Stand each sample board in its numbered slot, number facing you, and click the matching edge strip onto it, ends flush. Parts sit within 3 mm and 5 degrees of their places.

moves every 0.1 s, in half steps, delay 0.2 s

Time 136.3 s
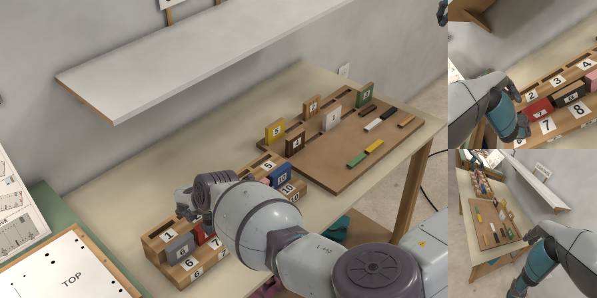C540 R685684618500600500401500514119t521486652i530630654m506630655e790686563 L470735463498600501570502429016t524468633i526416635m509446592e541648346

L608500596
L608502596e479518548
L610504597498502499500e476520556
L610500597e475524566
L611504596e475528574
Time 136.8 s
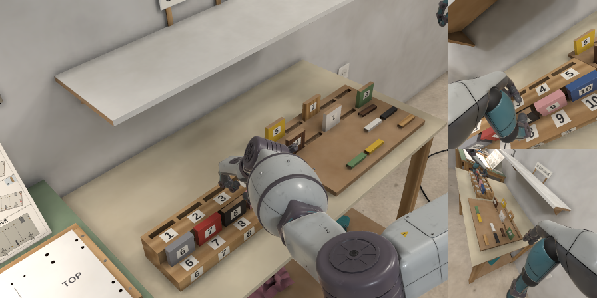C540 R685684618500600500401500514119t521486652i530630654m506630655e790686563 L498735487498600501570502428016t524467633i526416635m509446592e537653357

L610504597500502500500e477530582
L610504597e479532590
L611504596499502497500e482534596
L611506596e485536605
L610504597498502499500e489536612
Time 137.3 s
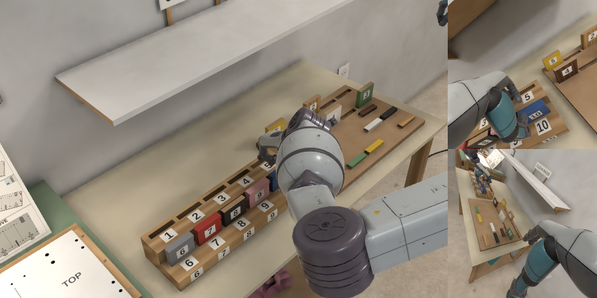C540 R685684618500600500401500514119t521486652i530630654m506630655e790685563 L523735509498600501569502428016t524467633i526416635m509446592e532659373

L611508596e494538617
L611506596500502500500e500536621
L609508595500502500500e508536623
L609504595500502500500e516532626
L612508594e523532630
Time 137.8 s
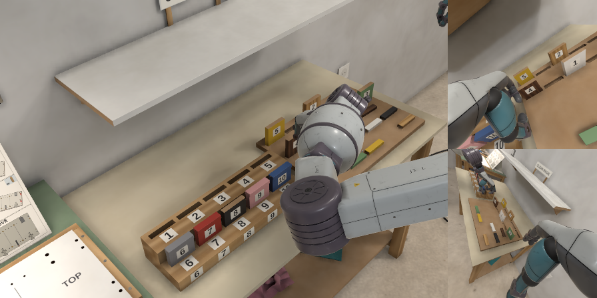C540 R685684618500600500401500514119t521486652i530630654m506630655e790686563 L552737534499600500568501427016t524467633i526416635m509446592e530669402

L611510596500502500500e532532630
L611508596e539530630
L609506595500502500500e547526628
L610510593e556526626
L609510595e564524624
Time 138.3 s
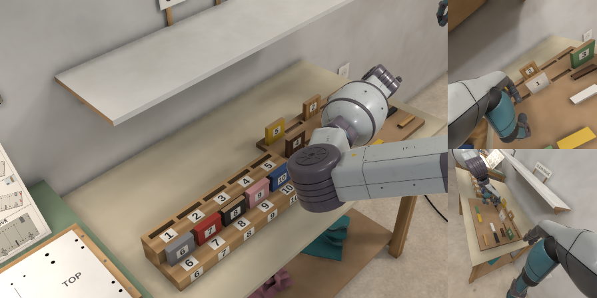C540 R685684618500600500401500514119t521486652i530630654m506630655e791686563 L583739560500600500567500426016t524467633i526416635m509446592e539678442

L612512594e571522619
L612512594e578520616
L610514593e584516610
L608520589e589516601
L597522580e585514585
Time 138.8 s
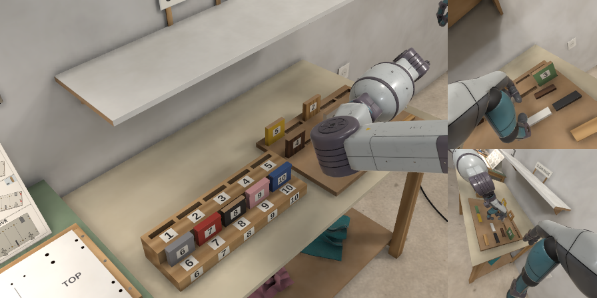C540 R685684618500600500401500514119t521486652i530630654m506630655e791686563 L611742584500600499567499426016t524467633i526416635m509446592e558683472

L580524566e576514568
L554524546e555512544
L534526529
L512530514
L502532504
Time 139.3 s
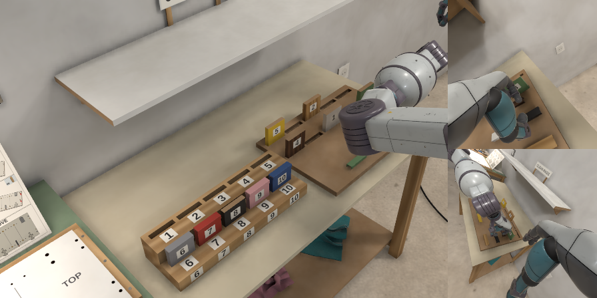C540 R685684618500600500401500514119t521486652i530630654m506630655e791686563 L629748599500600499567499426016t524467633i526416635m509446592e576686488

L498520499
L498508499
hold
hold
hold
L500510500
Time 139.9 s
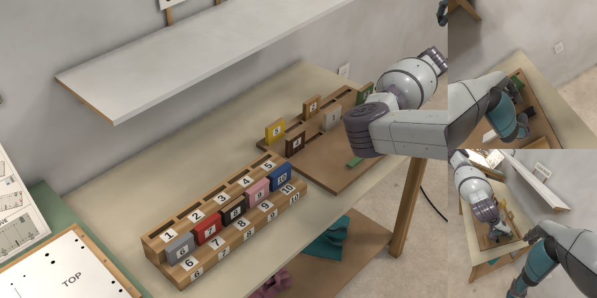C540 R685684618500600500401500514119t521486652i530630654m506630655e790686563 L629753600500600500567500426016t524467633i526416635m509446592e577688488

L503520499
L503530499
L502532501i500502500e505510499
L500528500t500496500i500505500
L500522500
Lt500496500i501505500
